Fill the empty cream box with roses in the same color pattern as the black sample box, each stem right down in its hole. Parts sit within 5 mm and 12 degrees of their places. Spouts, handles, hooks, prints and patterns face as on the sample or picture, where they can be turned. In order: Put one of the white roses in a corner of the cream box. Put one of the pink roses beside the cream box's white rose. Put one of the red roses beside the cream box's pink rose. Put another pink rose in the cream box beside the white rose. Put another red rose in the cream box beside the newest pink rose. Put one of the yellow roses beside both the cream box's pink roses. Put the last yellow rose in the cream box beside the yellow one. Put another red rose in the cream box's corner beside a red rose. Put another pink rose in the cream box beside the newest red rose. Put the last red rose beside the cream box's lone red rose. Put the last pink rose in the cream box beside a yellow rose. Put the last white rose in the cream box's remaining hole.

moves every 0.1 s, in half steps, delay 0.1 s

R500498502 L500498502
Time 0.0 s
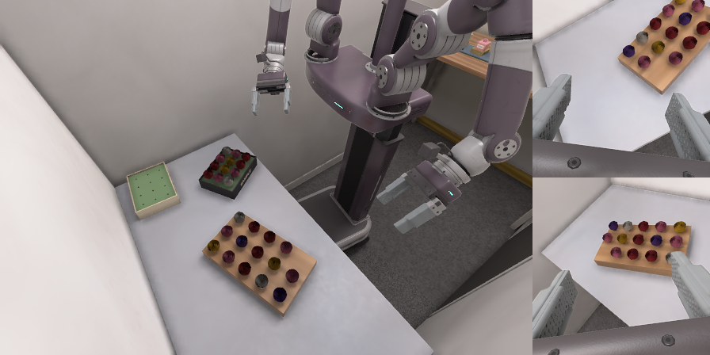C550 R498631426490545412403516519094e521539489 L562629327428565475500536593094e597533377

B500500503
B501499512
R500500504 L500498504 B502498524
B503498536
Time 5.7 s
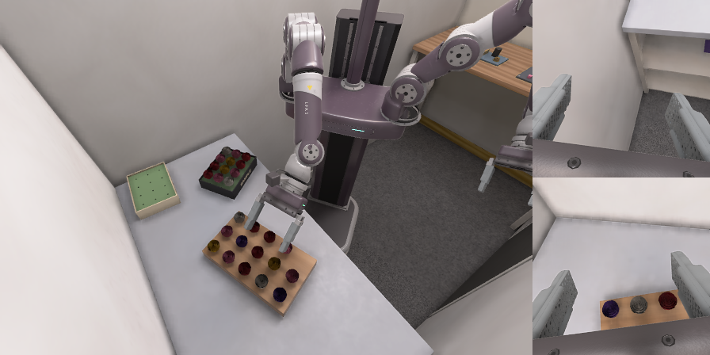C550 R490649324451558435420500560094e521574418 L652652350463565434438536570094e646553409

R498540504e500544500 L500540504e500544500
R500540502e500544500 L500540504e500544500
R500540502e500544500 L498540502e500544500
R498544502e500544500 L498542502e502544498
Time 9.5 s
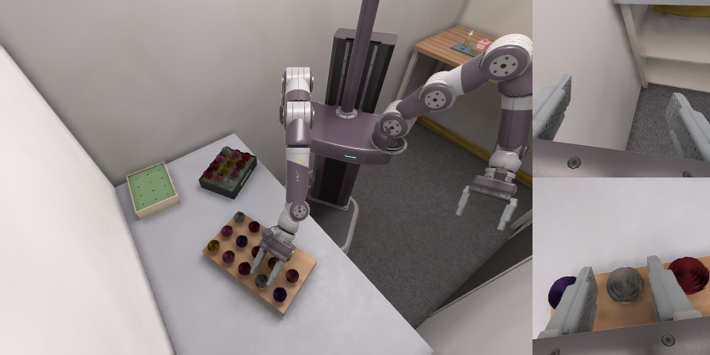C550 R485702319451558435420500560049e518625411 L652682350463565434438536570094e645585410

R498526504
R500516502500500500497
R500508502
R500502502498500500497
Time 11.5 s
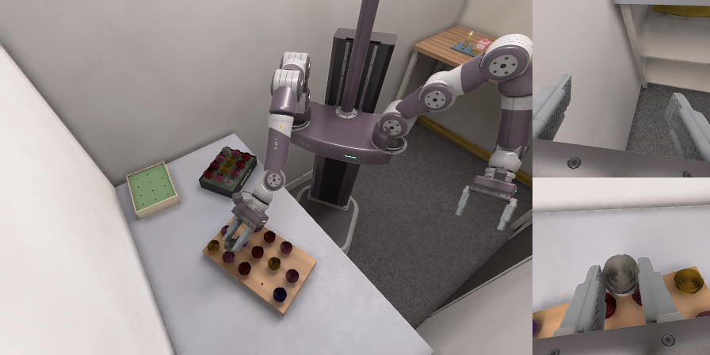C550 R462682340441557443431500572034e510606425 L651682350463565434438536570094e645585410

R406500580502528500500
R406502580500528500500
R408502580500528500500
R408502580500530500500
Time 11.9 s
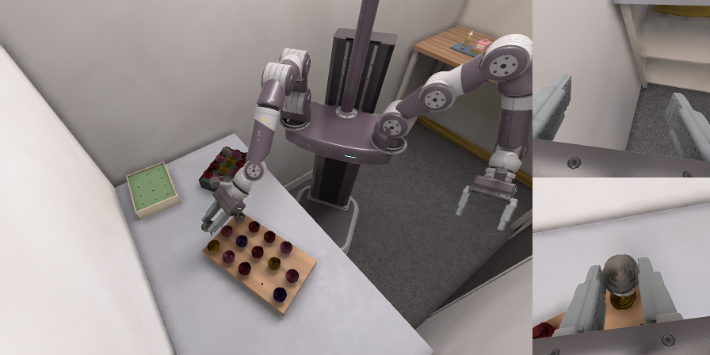C550 R442682356431557455445500584034e503604431 L651682350463565434438536570094e645585410

R408504580500530500500
R408506580500528502500
R410506580502528502500
R410504582502528500500
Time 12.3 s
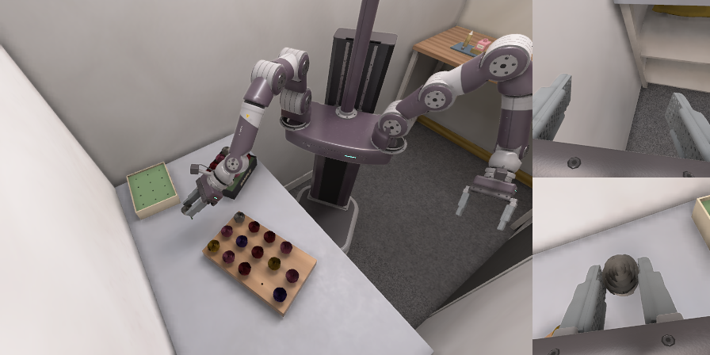C550 R423683372424557470463500593034e496605434 L651682350463565434438536570094e645585410

R410504580500524500500
R410504578500522500500
R414504576500522502500
R420504572500520502500
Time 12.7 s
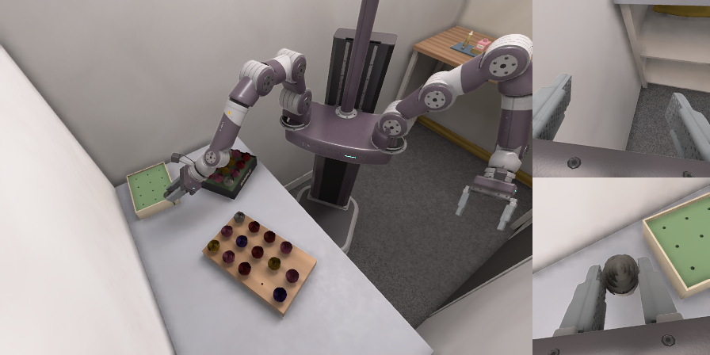C550 R404684389420558484481500598034e487606437 L651682350463565434438536570094e645585410

R432504562500514502500
R442502552500510500500
R456502540500508500500
R470500530
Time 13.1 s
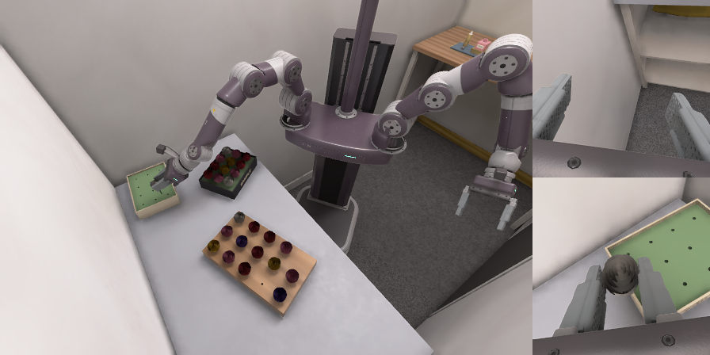C550 R390685402418557493491500600034e480609440 L651682350463565434438536570094e645585410

R484500516
R496498506500502502500
hold
hold
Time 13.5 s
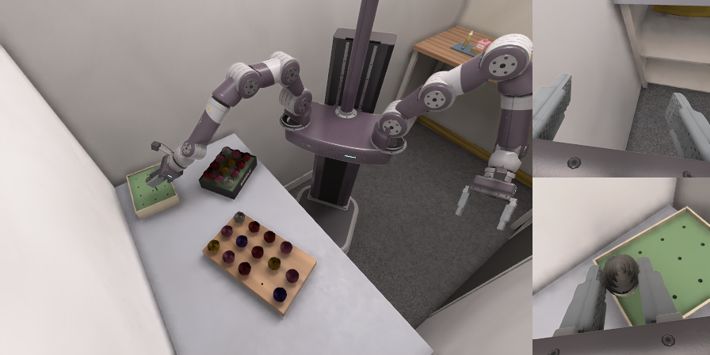C550 R385685406418557495494500600034e477610441 L651682350463565434438536570094e645585410

hold
hold
R488500512500502500500
R474500522500506500500
R458502534500508500500
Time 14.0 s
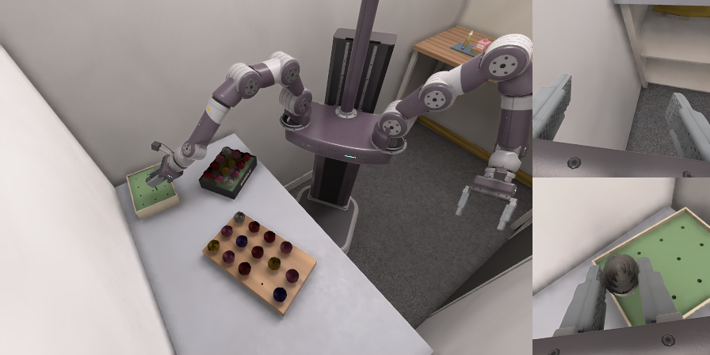C550 R385685406418557496494500600034e477610441 L651682350463565434438536570094e645585410

R444504542498510500500
R434508552498514500500
R428508558500516500500
R426512560500516500500
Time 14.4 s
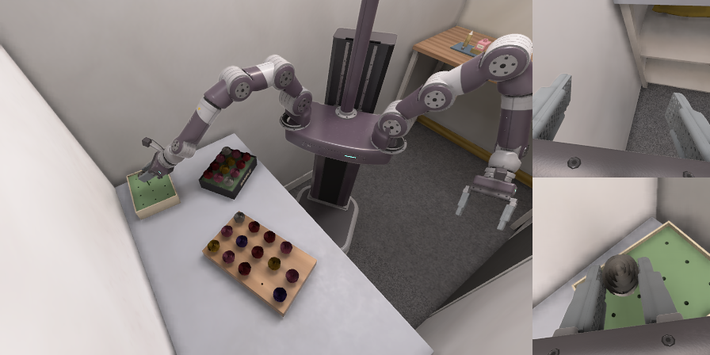C550 R373686415418557502503500600034e470614443 L651682350463565434438536570094e645585410

R426516558500514500500
R434518552500514500500
R444522546500512500500
R458524536500508502500
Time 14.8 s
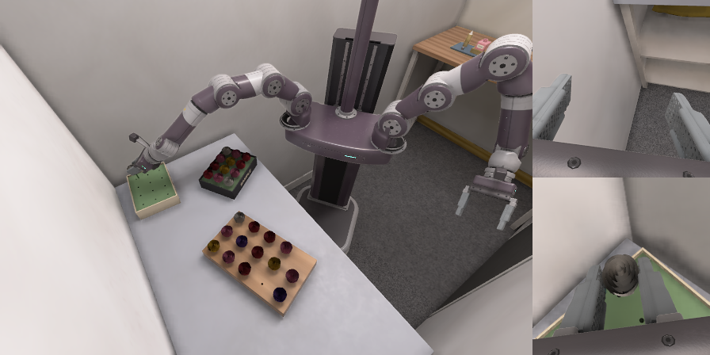C550 R358690427419558511514500599034e459622445 L651682350463565434438536570094e645585410

R470526526500506502500
R482522516500504502500
R492518508
R498510504
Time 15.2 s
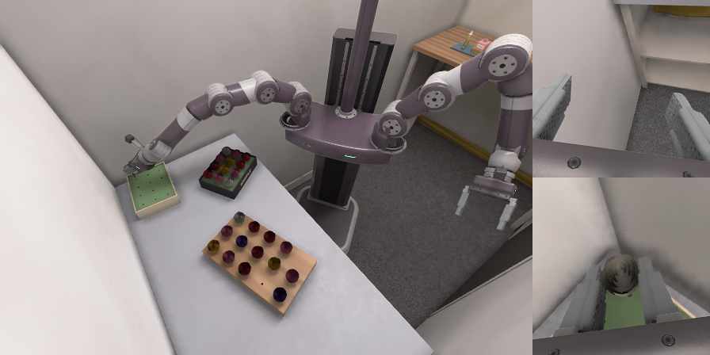C550 R350696433420558515519500598034e454630447 L651682350463565434438536570094e645585410

hold
hold
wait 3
R502498500
hold
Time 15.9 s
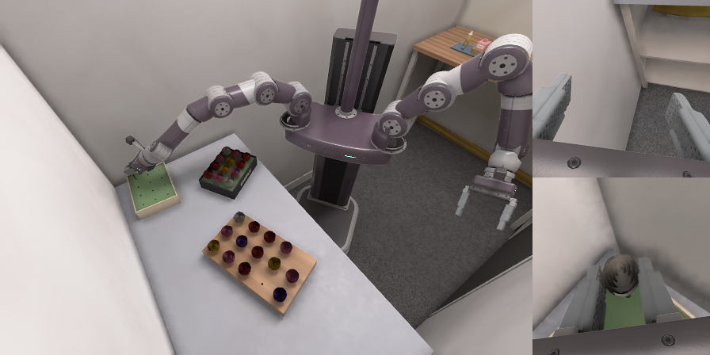C550 R350698433420557515519500598034e453632447 L651682350463565434438536570094e645585410

R502496500
hold
hold
R502500502
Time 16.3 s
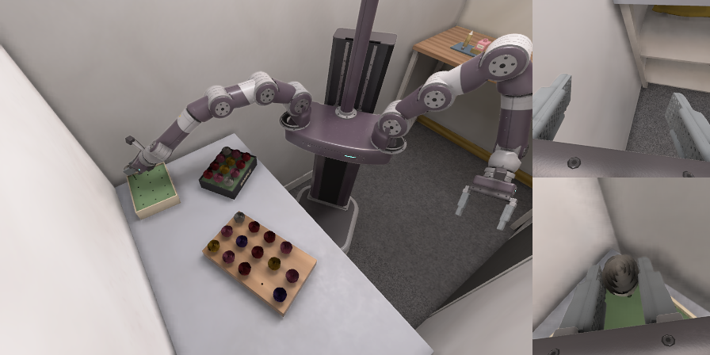C550 R350697433420557515519500598034e453632447 L651682350463565434438536570094e645585410

R502504502
R502506502500502500500
R500508500
R500510500
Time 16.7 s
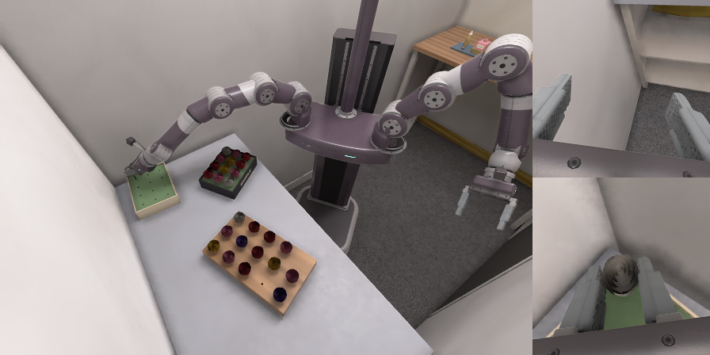C550 R350699433420557516520500598034e453632446 L651682350463565434438536570094e645585410

R502510502
R502510502
R500508502
R500508500
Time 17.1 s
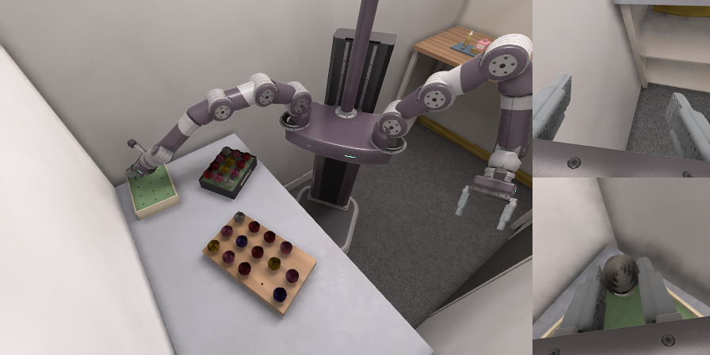C550 R350702433420557516520500598034e453635446 L651682350463565434438536570094e645585410

R502508500
R502508502
R502508502
R500510502
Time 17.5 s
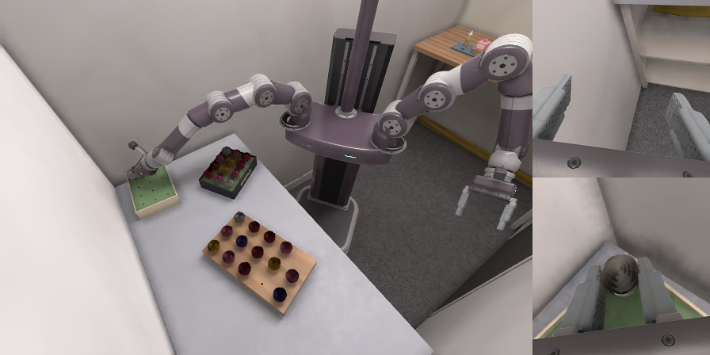C550 R350704433420557516520500598034e453636446 L651682350463565434438536570094e645585410

R500510502
R502510502
R502508502
R502508500
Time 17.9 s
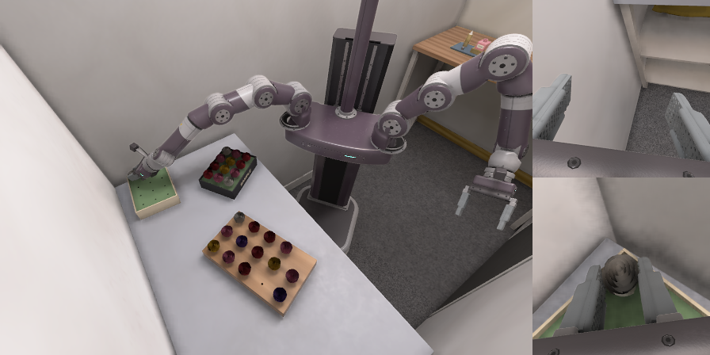C550 R350706433420557516520500598034e452638446 L651682350463565434438536570094e645585410

R500510502
R500510502
R502498502
hold
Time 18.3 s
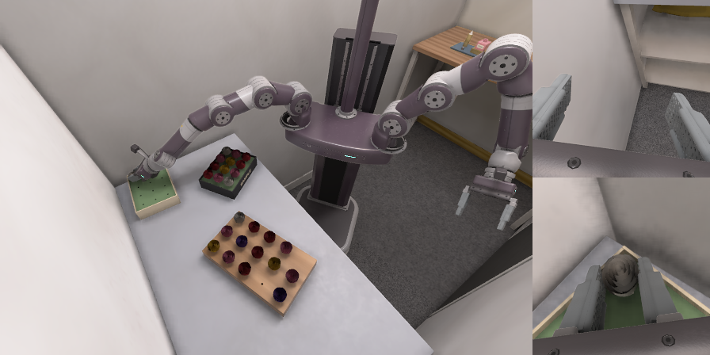C550 R350708433419557516520500598034e452640446 L651682350463565434438536570094e645585410

hold
hold
hold
hold
R502498500500500500510
